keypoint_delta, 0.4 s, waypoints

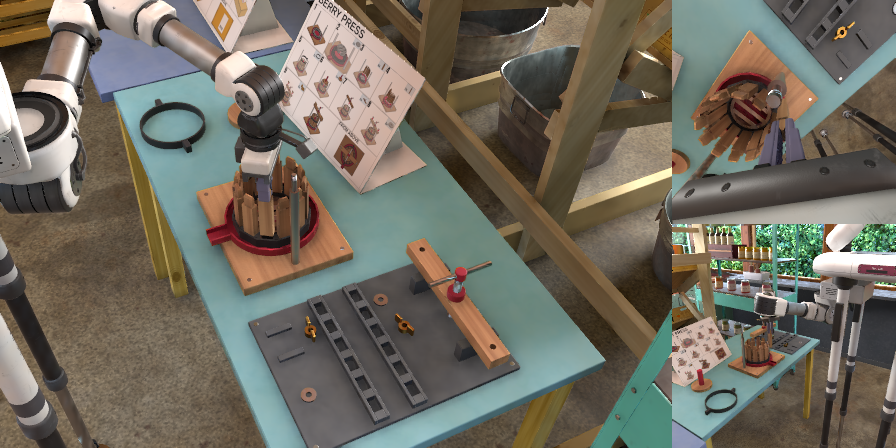R -102 948 969, 1 100 -1, -16 -1 -99, 6. Base. Camera 1135, 2 73 69, 100 -3 0

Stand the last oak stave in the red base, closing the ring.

R496532528498499496503500508
